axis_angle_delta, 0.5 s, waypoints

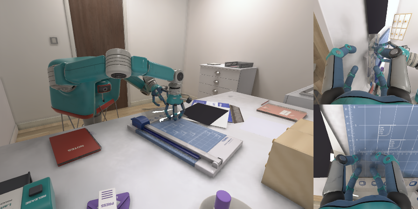R 577 -105 32, 5 -2 -100, -97 -23 -4, 34, tips 0 -24 123, 24 0 123, 0 23 123, -24 0 123. L 483 62 56, 61 -59 -53, 76 26 59, 60, tips 0 37 123, 37 0 123, 0 -37 123, -37 0 123. Camera 656 -879 376, -21 92 -34, 97 23 1

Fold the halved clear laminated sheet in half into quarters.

right position: -0.7 1.2 -0.3; rotation: -0.02 0.03 1.00 9.4; gripper: 3.9; thumb: 0.0 0.0 0.0; index: 0.0 0.0 0.0; middle: 0.0 0.5 0.1; ring: -0.3 0.0 0.1
left position: 0.0 0.0 0.0; thumb: 0.0 0.0 0.0; index: 0.0 0.0 0.0; middle: 0.0 0.0 0.0; ring: 0.0 0.0 0.0
